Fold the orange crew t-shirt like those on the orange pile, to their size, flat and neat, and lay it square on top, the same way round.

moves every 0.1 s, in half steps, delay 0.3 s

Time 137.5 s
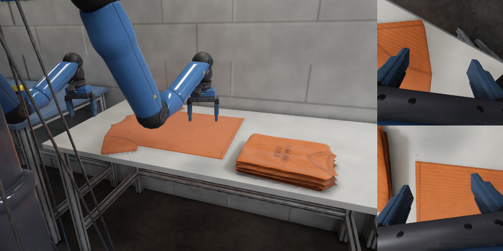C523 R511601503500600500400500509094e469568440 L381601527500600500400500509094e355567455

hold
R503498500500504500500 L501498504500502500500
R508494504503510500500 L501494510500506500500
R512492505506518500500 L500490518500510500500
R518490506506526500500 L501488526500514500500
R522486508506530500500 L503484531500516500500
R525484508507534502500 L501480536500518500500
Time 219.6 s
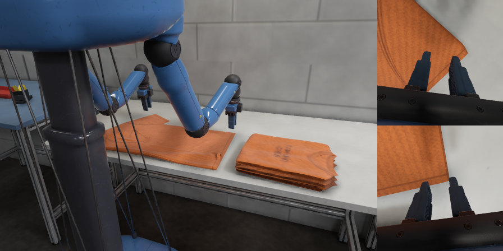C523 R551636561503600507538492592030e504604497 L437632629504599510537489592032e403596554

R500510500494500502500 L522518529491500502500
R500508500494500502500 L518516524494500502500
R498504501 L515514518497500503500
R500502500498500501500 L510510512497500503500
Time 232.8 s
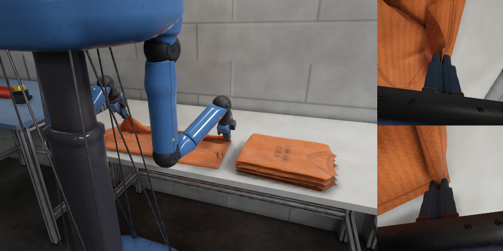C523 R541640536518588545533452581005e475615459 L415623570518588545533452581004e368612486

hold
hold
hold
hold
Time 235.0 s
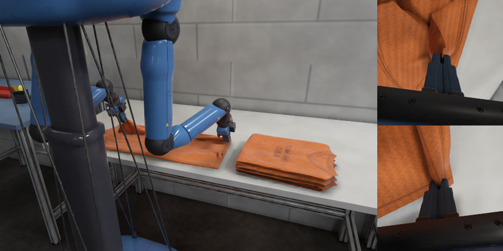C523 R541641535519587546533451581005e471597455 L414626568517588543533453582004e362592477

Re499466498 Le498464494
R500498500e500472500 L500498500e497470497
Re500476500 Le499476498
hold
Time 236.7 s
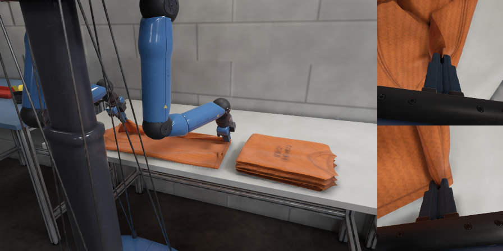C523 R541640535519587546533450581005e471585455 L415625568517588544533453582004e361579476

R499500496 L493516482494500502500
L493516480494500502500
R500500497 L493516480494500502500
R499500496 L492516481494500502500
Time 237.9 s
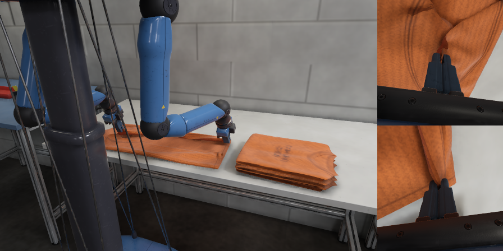C523 R541641533519586547533450580005e469584454 L410635557513594532535465587004e357577472

L495508488494500502500
R499500498
L500500497
hold
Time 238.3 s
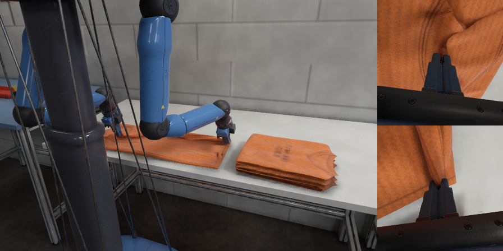C523 R541641533519586547533450580005e468584454 L409638553511596526536472589004e357577472

hold
hold
hold
hold
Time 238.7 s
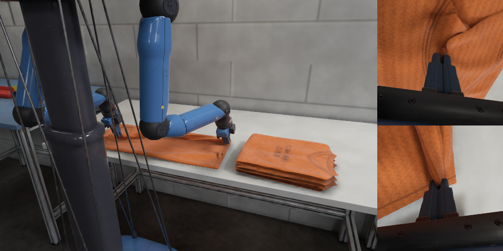C523 R540641532519586547533450580005e468584454 L409639552510596525536473589004e357576472

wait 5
R497502497496500501509 L499502496497500500510
R496504493491500502518 L495504491496500501519
R495502491485500507500 L495502491491500505500
R495502491478500511525 L497502490485500507526
R496502493471498512500 L498502491484500506500
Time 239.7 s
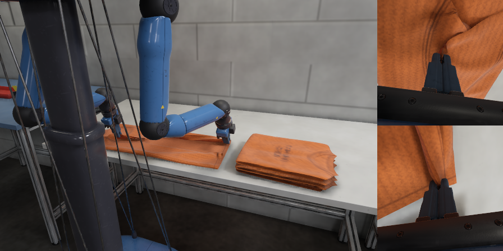C523 R540642532518588545533452581005e469584454 L408639552510597524536474590004e357576472

R498502494468498514500 L496502493482500507500
R498500494468500514500 L498502494482500507500
R498500494466500513500 L498502494484500506500
R495500488468500514500 L495502488485500507500
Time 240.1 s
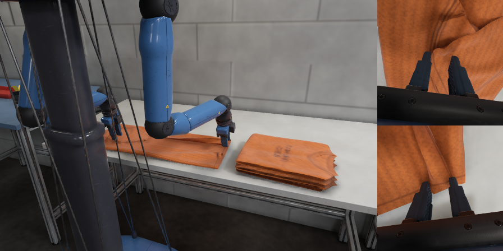C523 R539642530511595528535470589030e476585460 L408640549506599514537485592030e360579475

R493498485469500513500 L494500484487500506500
R490498479472500510500 L492500481488500505500
R489498475475500511500 L489502478490500503500
R490498472481500508500 L489502475494500502500
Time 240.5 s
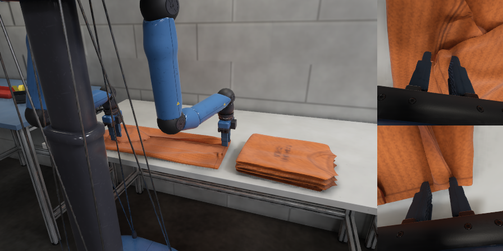C523 R538642528501600503537497593030e484585468 L407640547501600502537498593030e363580479

R490498472487500506500 L489502475497500503500
R487500469493500504500 L489500475
R487500469 L489498475
R487500472 L489500475
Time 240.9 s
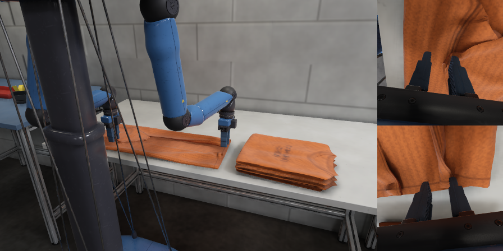C523 R536642522494599486537515592030e486585471 L405640542499600496537505593030e362580477

R488500473 L491500476
R491500476 L491498476
R492498478 L490498479
R493492482503500497500 L494492484502500499500
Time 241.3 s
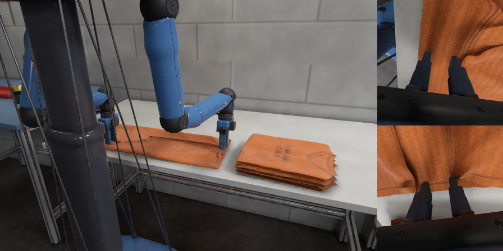C523 R533642516493599484537517591030e482585466 L402641537498600495537505593030e358577473

R494484487507500496500 L498482491507500496500
R496470493513500494500 L499468498513500494500
R497460497518500493500 L502456506519500492500
R501452502522500492500 L507452518524500491500
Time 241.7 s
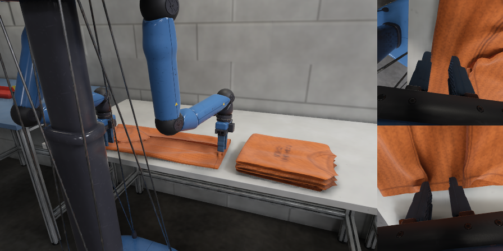C523 R532641512494599486537515592030e478585462 L401639533499600497537504593030e354575470

R504450507524500491500 L510450528524500491500
R505454509524500491500 L513452531522500489500
R505460509521500490500 L513458531521500490500
R502468506515500493500 L511468525516500494500
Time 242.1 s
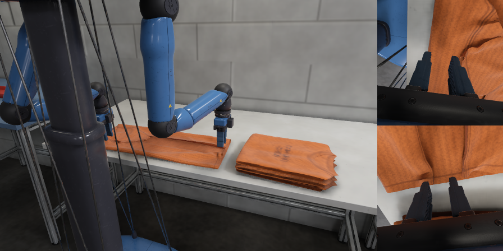C523 R532631511500600501537499593030e473585457 L402629535505599512537487592030e348571466

R501478504510500497500 L506478516510500497500
R501488504 L502488506
L501496502
R500500500
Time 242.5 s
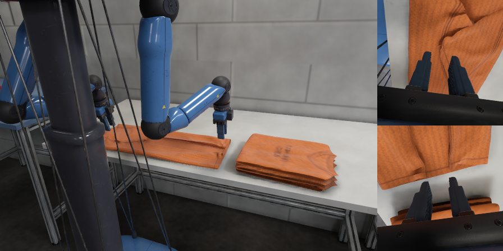C523 R532623513506599515537484592030e469584454 L404621541511596525536472589030e347570465

hold
R500498500
R500490500e500488500 L499490498e499488498
R500474500e499472498 L500474500e499472498
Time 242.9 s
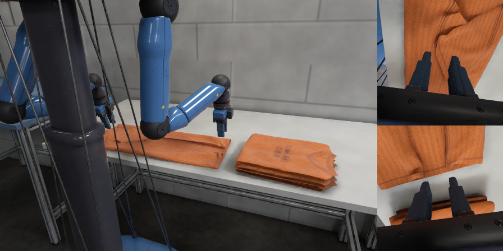C523 R532622513506598516537482591030e469584455 L405620542511596526536471589030e347570465

R500460500e500460500 L500460500e500460500
R500450500e500458500 L500450500e500458500
R500450500e501458502 L500448500e500458500
R500454500e500458500 L500454500e500458500
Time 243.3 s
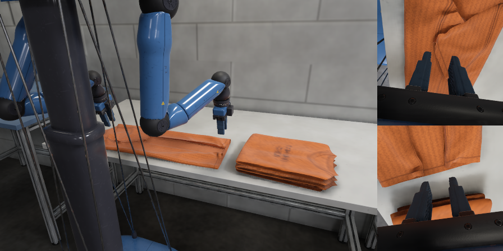C523 R532617513506598516537483591030e469579455 L405615542511596526536471589030e347565465

R500460500e499458498 L500462500e499458498
R500472500e497460497 L500472500e499458498
R500488500
hold
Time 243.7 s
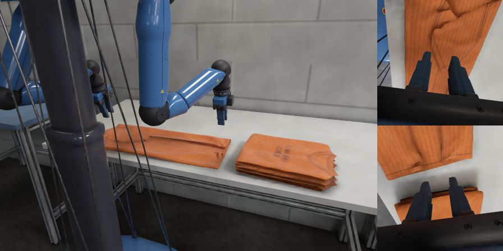C523 R532606513506598516537482591030e469570455 L404604542511596526536471589030e347555465

hold
hold
L500498500
hold
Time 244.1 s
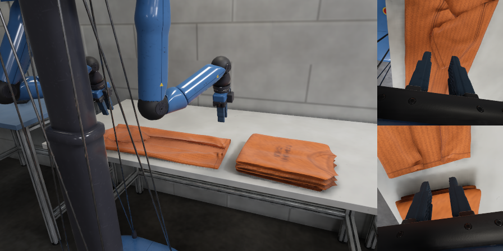C523 R532605513506598516537483591030e469567454 L404603542511596526536471589030e347552465

B498498503
B496495508
B494491514
B492487520
B489483525
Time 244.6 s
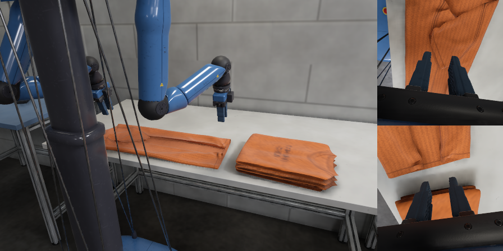C523 R532605514506598516536483592030e470567454 L404603541511596526535471589030e347552463

B487480530
B485476535
B483473540
B481471545
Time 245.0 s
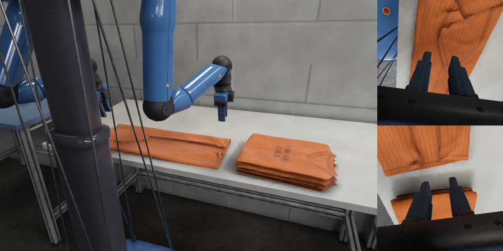C523 R533605515505598517529483594030e475567451 L403603532509596527528471592030e353553451

B480468548
B478465552
B477463555
B477462558
